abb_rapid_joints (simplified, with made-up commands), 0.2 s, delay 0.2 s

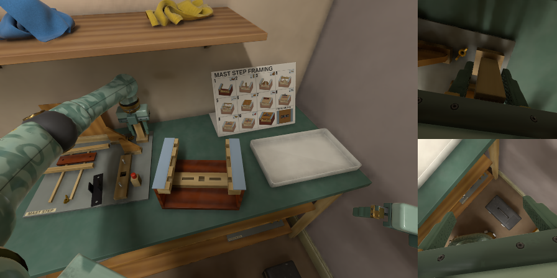R joints 26 60 -26 130 79 -105 80, 441 -311 144, 42 1 -91, 0 -100 -1, 110. L joints 69 42 -58 40 97 -97 -127, 574 486 55, 0 0 -100, 49 -87 0, 45. Torso joints 317. Base. Head 20 46. Camera 150 27 585, 65 24 -72, 34 -94 0
T_ROB_R: MoveAbsJ [25.6,60.1,-26.0,130.1,78.9,-104.6,79.6], v10, fine, tool0;
T_ROB_R: g_MoveTo 110.0;
T_ROB_L: MoveAbsJ [68.7,41.7,-57.9,40.1,96.9,-97.1,-127.2], v10, fine, tool0;
T_ROB_L: g_MoveTo 45.0;
Set_torso [316.5];
Set_base [0.0,0.0,0.0];
Set_head [19.9,46.0];

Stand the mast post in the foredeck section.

T_ROB_L: MoveAbsJ [68.8,41.6,-57.9,40.0,96.9,-97.2,-127.2], v10, fine, tool0;
T_ROB_L: g_MoveTo 0.0;
